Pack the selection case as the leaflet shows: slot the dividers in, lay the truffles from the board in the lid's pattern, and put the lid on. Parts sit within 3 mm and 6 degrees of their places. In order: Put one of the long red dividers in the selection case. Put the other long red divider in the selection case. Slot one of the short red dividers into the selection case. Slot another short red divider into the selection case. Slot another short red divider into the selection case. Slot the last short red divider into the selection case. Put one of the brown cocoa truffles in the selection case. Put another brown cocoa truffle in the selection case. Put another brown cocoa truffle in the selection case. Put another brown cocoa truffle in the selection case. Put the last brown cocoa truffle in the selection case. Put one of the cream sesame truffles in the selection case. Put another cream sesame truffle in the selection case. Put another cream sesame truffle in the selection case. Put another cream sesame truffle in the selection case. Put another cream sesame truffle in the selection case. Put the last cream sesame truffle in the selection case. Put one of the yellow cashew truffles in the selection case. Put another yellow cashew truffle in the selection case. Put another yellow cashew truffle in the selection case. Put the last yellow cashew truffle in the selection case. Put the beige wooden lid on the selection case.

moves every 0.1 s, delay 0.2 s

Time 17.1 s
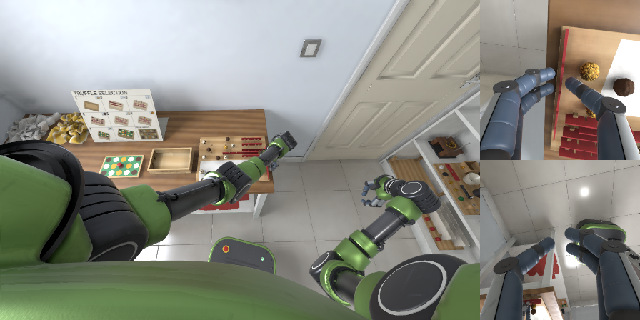C561 R636683306500600500494500400014t500484645i512515647m488515647e569652237 L540715359510599500401510497014t500516645i512485647m488485647e495628301

Lt500496500i500504500m500504500
Lt500495500i500505500m500505500
Lt500495500i500505500m500505500
Lt500495500i500505500m500505500
Lt500495500i500505500m500505500
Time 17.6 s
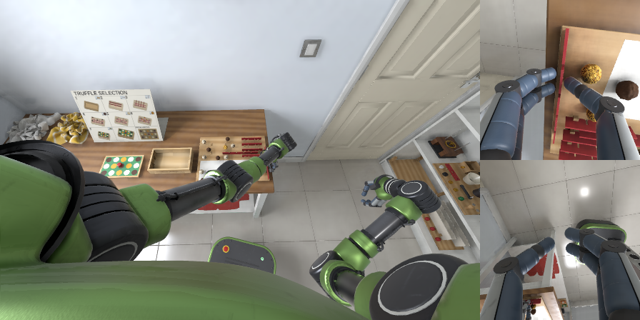C561 R636683306500600500494500400014t500484645i512515647m488515647e569652238 L540716359510599501401510497009t500513646i512487647m488487647e496627301

Lt500495500i500505500m500505500
Lt500498499i500502499m500502499
Lt500494497i500504498m500504498
Lt500490494i500507496m500507496
Lt500489494i500508496m500508496
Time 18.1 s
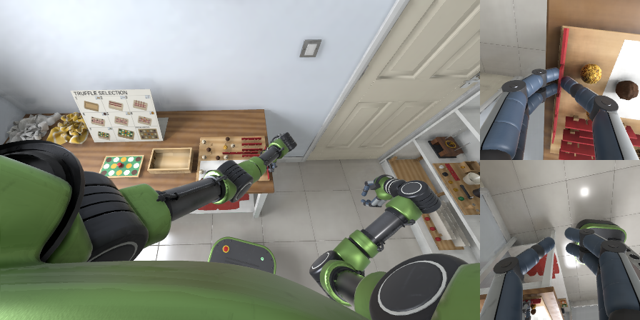C561 R636683306500600500494500400014t500484645i512515647m488515647e569652238 L540716359510599501401510497000t500509646i512492647m488492647e496627301

Lm500508496
Lt500490496i500508497m500508497
hold
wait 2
L499491499
L498481499500501500500
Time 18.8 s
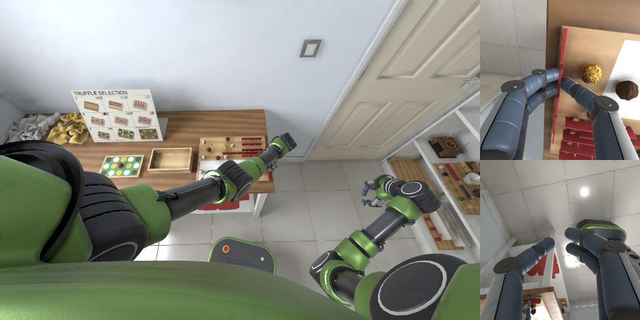C561 R636683306500600500494500400014t500484645i512515647m488515647e569652238 L540716359510599500401510497000t500508645i512492646m488492646e496627301

L497465499500502500500
L493455498500504500500
L482459496500510500500
L472471493499516500500
L464484492499521500500
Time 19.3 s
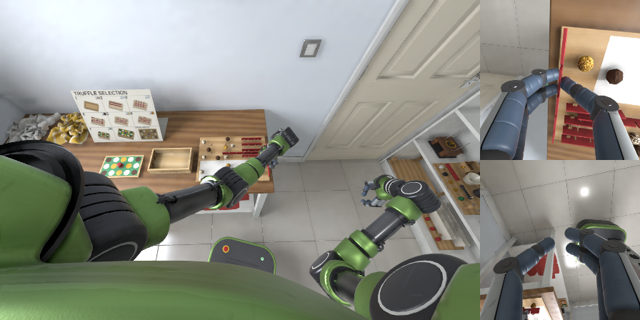C561 R636683306500600500494500400014t500484645i512515647m488515647e569652238 L539705359510599500401510500000t500508645i512492646m488492646e492631298

L461493492499523500500
L460498493499523501500
L461500492499523501500
L461500492499524501500
L461501492499524501500
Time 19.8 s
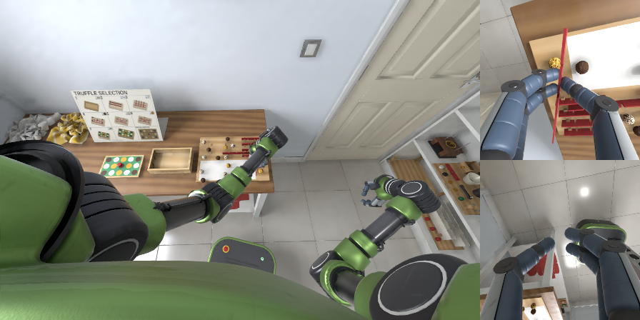C561 R636683306500600500494500400014t500484645i512515647m488515647e570652238 L525700356510599496405511530000t500508645i512492646m488492646e481642289

L461501492499524501500
L461501492500523501500
L462500492500523501500
L462500493500523501500
L462500493500523501500
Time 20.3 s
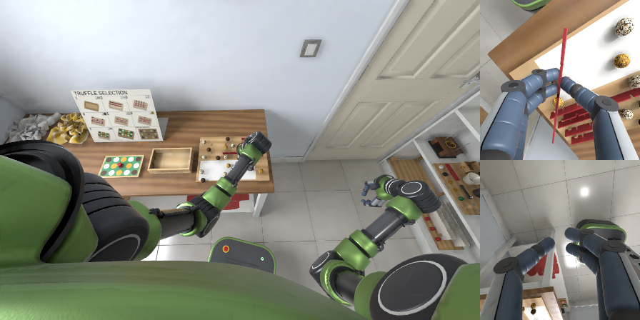C561 R636683306500600500494500400014t500484645i512515647m488515647e570652238 L509700353506599491421510560000t500508645i512492646m488492646e469648279

L462501492500523501500
L462501492500523501500
L462500492500523501500
L462500492500523501500
L461500492500523501500
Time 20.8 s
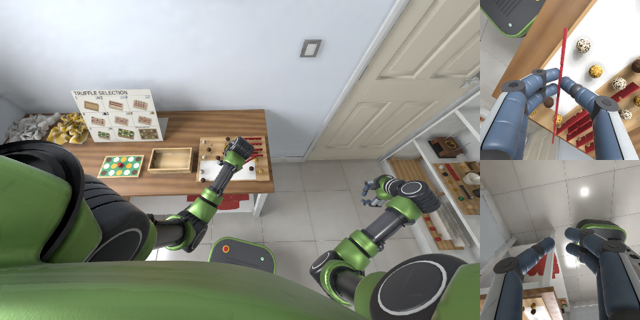C561 R636683306500600500494500400014t500484645i512515647m488515647e570652238 L495700351502599489442510581000t500508645i512492646m488492646e459652269

L461501492500524501500
L462501492500524501500
L464500492500522501500
L466500493500520501500
L472500494500517501500
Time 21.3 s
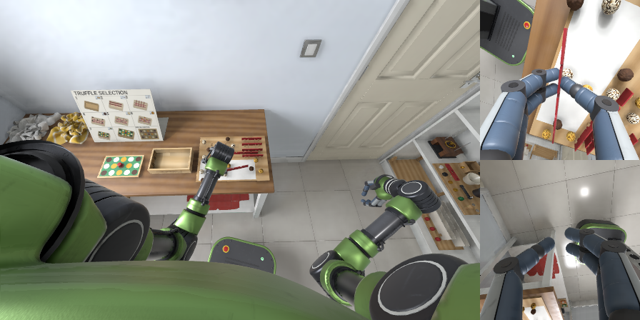C561 R636683307500600500494500400014t500484645i512515647m488515647e570652238 L478701348497599489476510597000t500508645i512492646m488492646e452653258

L479500496501513501500
L488500497
hold
L498500499500501500500
hold
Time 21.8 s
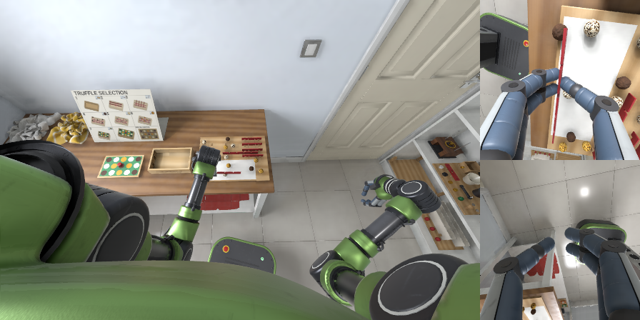C561 R636683307500600500494500400014t500484645i512515647m488515647e570652238 L468701346494599490496509599000t500508645i512492646m488492646e450653251

hold
L499499499
B500503500
B502511500
B504522500
B506533500
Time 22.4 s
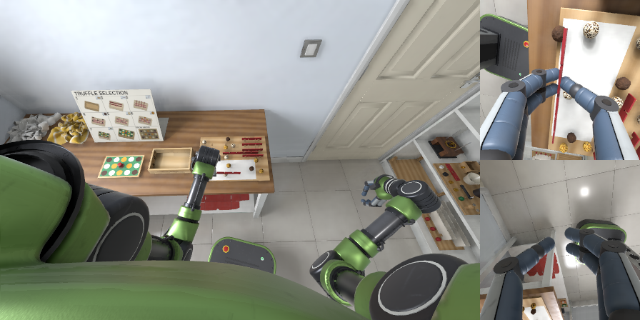C561 R636683307500600500494500400014t500484645i512515647m488515647e570652238 L467701346493599490496510599000t500508645i512492646m488492646e450653251

B507542500
B509551500
B510557500
B510561500
B511563500
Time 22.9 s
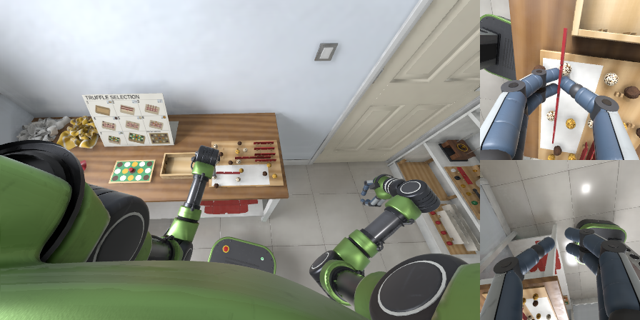C561 R635683307500600500494500400014t500484645i512515647m488515647e572652237 L467701346493599490496510599000t500508645i512492646m488492646e452653250

B511563500
B510561500
B509557500
B509551500
B508543500
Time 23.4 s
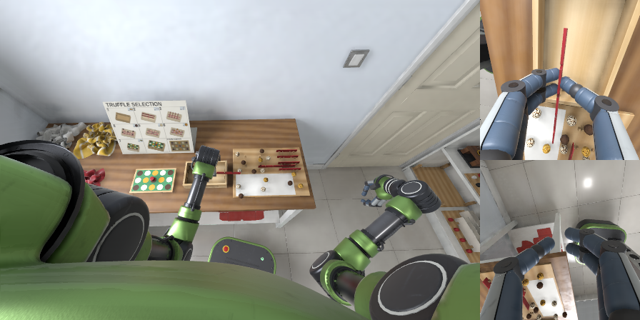C561 R636683306500600500494500400014t500484645i512515647m488515647e573652236 L468701346493599490496510599000t500508645i512492646m488492646e453653249

B506533500
B504522500
B502511500
hold
hold
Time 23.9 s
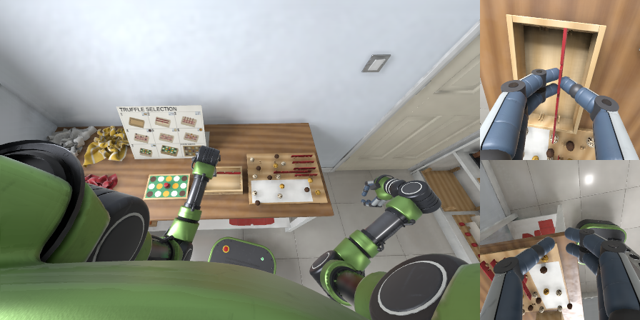C561 R637683306501600500494500400014t500484645i512515647m488515647e572652237 L469701345494599490496510599000t500508645i512492646m488492646e452653250

hold
hold
hold
hold
hold
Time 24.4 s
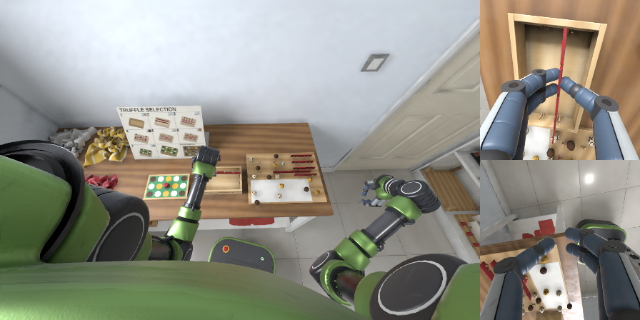C561 R636683307500600500494500400014t500484645i512515647m488515647e569652238 L468701346493599490496510599000t500508645i512492646m488492646e449653251

hold
hold
L498500501
L496502502501500499500
L496505502
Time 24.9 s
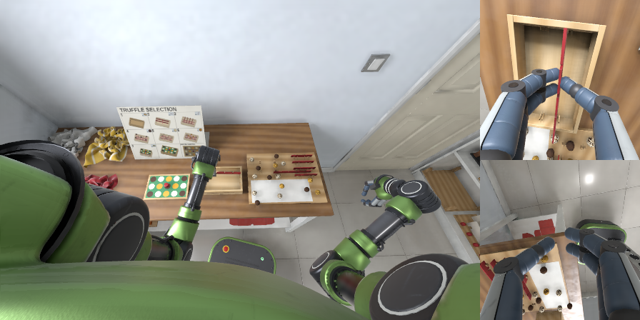C561 R636683307500600500494500400014t500484645i512515647m488515647e570652238 L468701346493599490496510599000t500508645i512492646m488492646e450653251

L498508501
L499510499
L500511499
L502511499t500491496i500509496m500509496
L504510499
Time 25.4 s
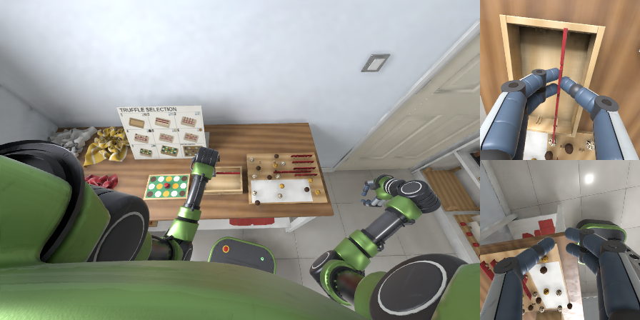C561 R636683307500600500494500400014t500484645i512515647m488515647e570652238 L467704347494599491496509600000t500508645i512492646m488492646e450653251

L503510500500501499500
L501511500500501498500
L499513499500500495500
L497514499501500494500
L497515499501500495500
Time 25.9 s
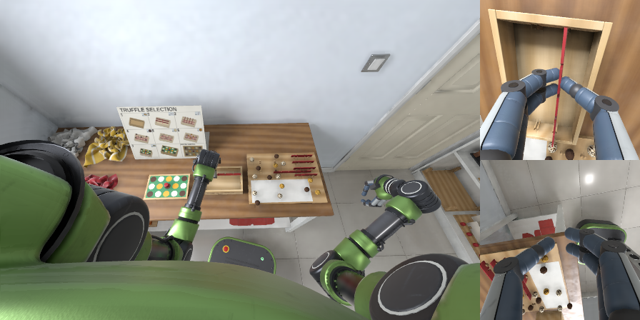C561 R636683307500600500494500400014t500484645i512515647m488515647e570652238 L468709347495599491497509600000t500508645i512492646m488492646e450653251

L498515499
L499513499
L499512499500500499500
hold
hold
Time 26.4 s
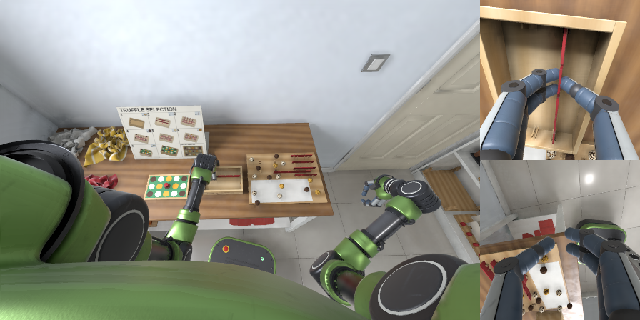C561 R636683307500600500494500400014t500484645i512515647m488515647e570652238 L468715347501600491498509600000t500508645i512493646m488492646e450653249

hold
hold
Lt500495498i500504498m500504498
Lt500499500i500501500m500501500
Lt500501500i500499500m500499500
Lt500503500i500497500m500497500
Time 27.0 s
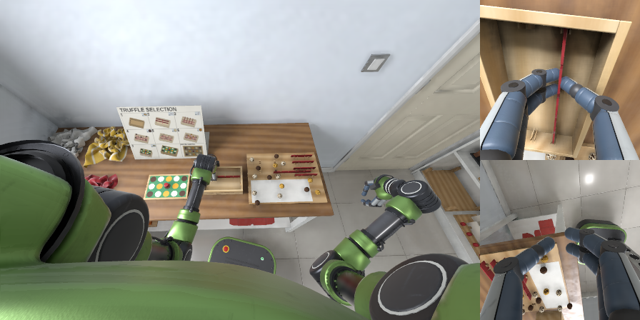C561 R636683307500600500494500400014t500484645i512515647m488515647e570652238 L467716347501600491498509600000t500508645i512492646m488492646e450653250

Lt500504500i500496500m500496500
Li500496500
Lt500504500i500498500m500498500
hold
Lt500504500
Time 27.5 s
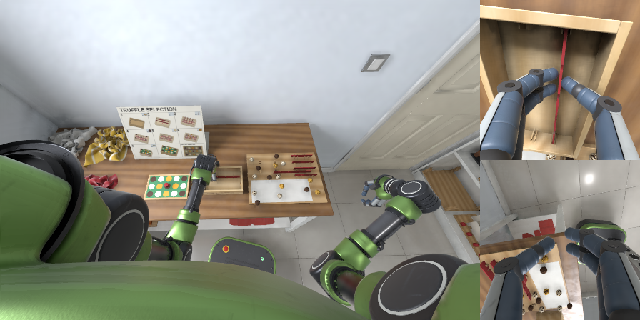C561 R636683307500600500494500400014t500484645i512515647m488515647e570652238 L467716347501600491498509600006t500511645i512488646m488488646e450653249

hold
L500495500
L499487500t500504501
L502473500t500506501i500498500m500498500
L506459500t500502501
L520457501i500498500m500498500
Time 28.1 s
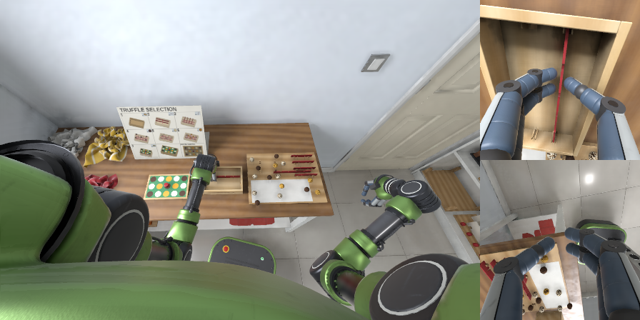C561 R636683307500600500494500400014t500484645i512515647m488515647e570652238 L468715347501600491498509600010t500515645i512488646m488488646e450653249

L539467503t500499500
L556482504499500500500
L565492505
L569497505
L569499505
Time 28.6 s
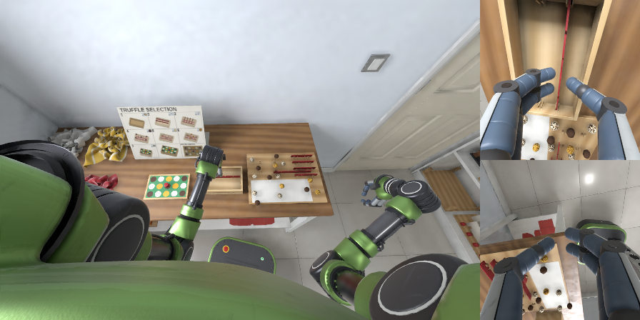C561 R636683307500600500494500400014t500484645i512515647m488515647e570652238 L479701348501600491498509600014t500517646i512486646m488486646e451653254

L569499504
L569499504
L569499505
L569499505500500500500
L569499505
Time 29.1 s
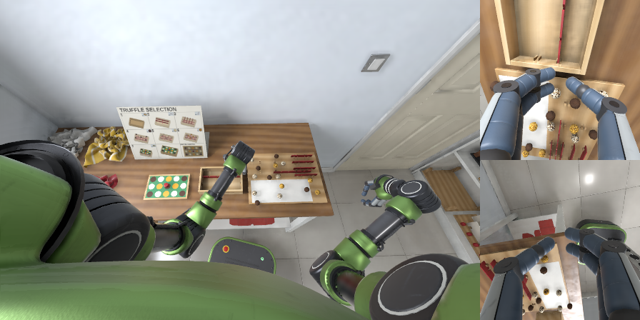C561 R636683306500600500494500400014t500484645i512515647m488515647e570652238 L507700350500600491497509600014t500516646i512485646m488485646e459652267

L569499505
L569499505
L569498505499499499500
L567500504
L564502504
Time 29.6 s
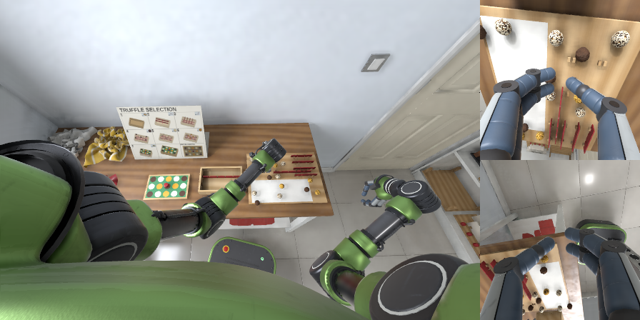C561 R636683306500600500494500400014t500484645i512515647m488515647e570652238 L537701352500600490497510600014t500516646i512485646m488485646e476647279

L553507503
L536513502
L519514501
L507510500
hold
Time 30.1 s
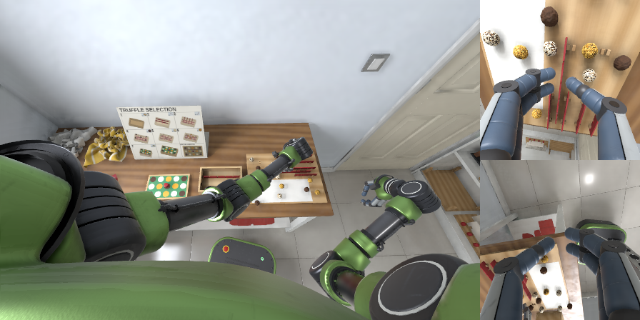C561 R636683306500600500494500400014t500484645i512515647m488515647e569652238 L561703354500599489497511599014t500516646i512485646m488485646e494635289

hold
hold
hold
L498506499
L497514498500501500500
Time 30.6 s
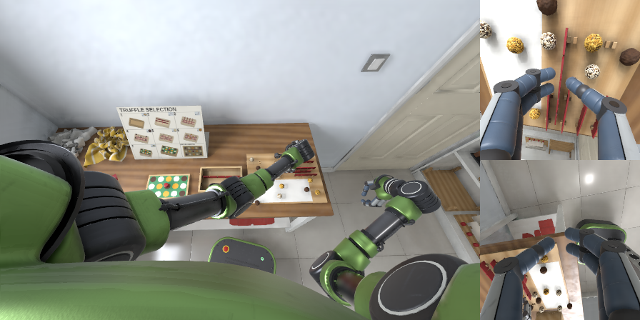C561 R636683306500600500494500400014t500484645i512515647m488515647e569652238 L564706354501599489497511599014t500516646i512485646m488485646e497633290

L497522498
L497524498
L497521499
L498516499
L499509499
